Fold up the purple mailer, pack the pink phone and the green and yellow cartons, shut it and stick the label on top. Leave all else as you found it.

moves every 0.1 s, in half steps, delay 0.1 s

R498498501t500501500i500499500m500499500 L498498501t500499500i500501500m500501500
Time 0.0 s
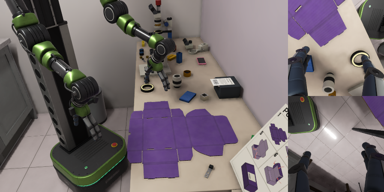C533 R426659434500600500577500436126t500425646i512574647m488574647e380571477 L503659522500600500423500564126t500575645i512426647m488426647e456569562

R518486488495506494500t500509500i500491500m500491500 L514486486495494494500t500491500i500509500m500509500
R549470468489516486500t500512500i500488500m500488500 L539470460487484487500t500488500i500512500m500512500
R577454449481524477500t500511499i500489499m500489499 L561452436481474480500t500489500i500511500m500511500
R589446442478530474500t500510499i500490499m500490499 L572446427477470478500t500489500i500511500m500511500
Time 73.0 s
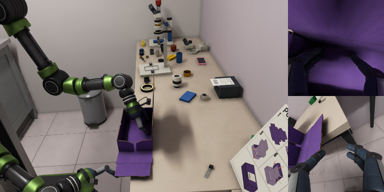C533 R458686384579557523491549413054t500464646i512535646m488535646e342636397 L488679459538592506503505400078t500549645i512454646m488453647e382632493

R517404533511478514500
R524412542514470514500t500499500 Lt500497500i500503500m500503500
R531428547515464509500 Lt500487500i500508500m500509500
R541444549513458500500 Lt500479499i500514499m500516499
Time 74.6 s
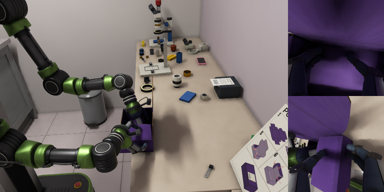C533 R484665423552562559520559421056t500462645i512535646m488535646e373635387 L488679459538592506503505400065t500537644i512456647m488455646e382632493

Rt500501500 Lt500509501
Li500499500m500499501
Rt500502500
R506504501492502499500
R515508503477502498500t500503500
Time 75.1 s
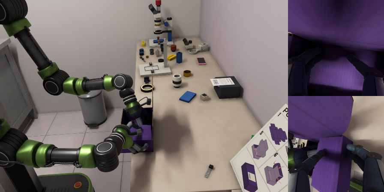C533 R484665423551562559520558421056t500462645i512535646m488535646e374635387 L488679459538592506503505400065t500537644i512455647m488455646e382632493

R521510503466506497500i500498500m500499500
R521510503462510498500t500509499i500494499m500494499
R517510504459512498500t500515497i500488498m500488498
R513508503460516499500t500517496i500487498m500487498
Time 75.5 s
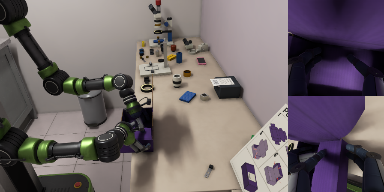C533 R487667423554571545518543411049t500466645i512532646m488532646e374635388 L488679459538592506503505400065t500537644i512455647m488455646e382632493

R510510502461516496500t500498501i500502501m500502501
R508516504461516493500i500507502m500506502
R507526505462516492500t500495503i500503502m500503502
R503536503463518489500i500499500m500499500
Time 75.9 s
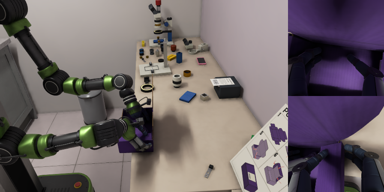C533 R489669423559577522510521403045t500469645i512530647m488530647e372635390 L488679459538592506503505400065t500537644i512455647m488455646e382632493

R498538501470518491500t500499501i500495500m500495500
R497536500478514492500t500499500i500494500m500494500
R496532498482510500500i500495500m500495500
R497526497481508505500i500495500m500494500
